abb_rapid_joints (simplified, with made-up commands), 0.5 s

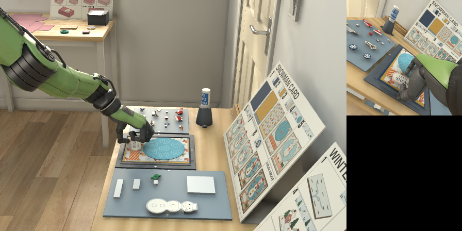R joints -7 40 63 -60 96, 299 -601 11, -1 -5 -100, -5 -100 5, 19, tips 16 23 106, 17 71 108, 6 43 74, -10 40 66. Torso joints 854. Base. Camera -768 -639 645, 89 -6 -45, -6 -100 2
MoveAbsJ [-6.7,39.7,62.6,-59.5,96.0], v10, fine, tool0;
g_MoveTo 19.2;
Set_thumb [16.4,22.8,106.5];
Set_index [16.7,70.7,107.8];
Set_middle [6.5,43.3,74.4];
Set_ring [-10.4,40.1,66.4];
Set_torso [854.3];
Set_base [0.0,0.0,0.0];

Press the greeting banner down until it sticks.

MoveAbsJ [-5.6,39.0,59.9,-57.4,95.4], v30, fine, tool0;
g_MoveTo 19.6;
Set_thumb [16.4,22.5,106.4];
Set_index [16.6,70.5,107.6];
Set_middle [6.4,44.1,74.1];
Set_ring [-10.4,40.1,66.5];
